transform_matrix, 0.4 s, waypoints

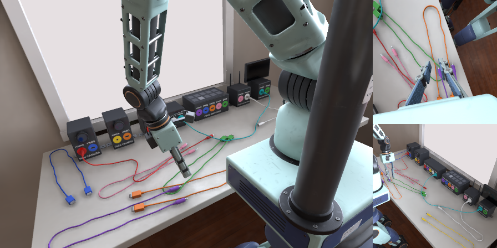R 268 199 855, -2 -27 -96, -99 12 -1, 26. Base. Camera -208 390 1303, 79 -36 -50, -46 -88 -10
matrix: -0.121 -0.992 -0.023 0.268 -0.956 0.123 -0.267 0.199 0.268 -0.010 -0.963 0.855; gripper: 0.026
base: 0.000 0.000 0.000

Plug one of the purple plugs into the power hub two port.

matrix: -0.170 -0.985 -0.040 0.258 -0.951 0.174 -0.255 0.214 0.258 -0.005 -0.966 0.841
